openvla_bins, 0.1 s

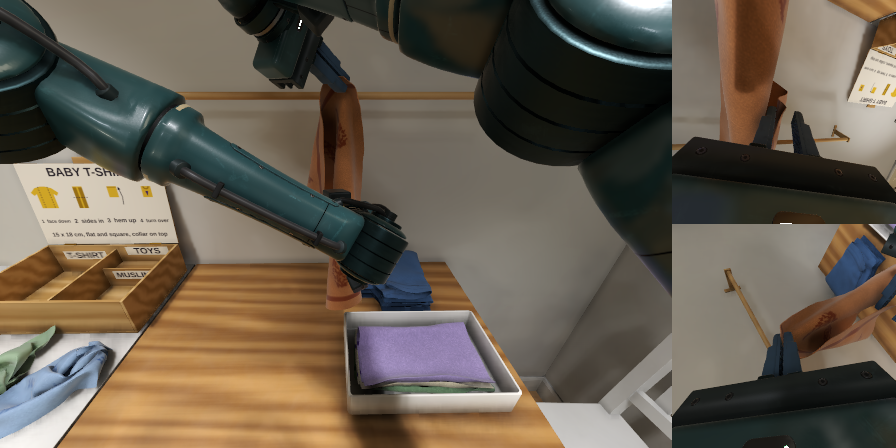R 4 -212 381, 57 15 81, -33 94 7, 2. L -29 -28 461, -31 -25 92, -95 9 -30, 23. Base. Head 0 28. Camera 1318, 0 -88 -47

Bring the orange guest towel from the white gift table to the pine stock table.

128 128 128 128 128 128 1 127 128 129 128 128 128 54 128 128 128 128 128
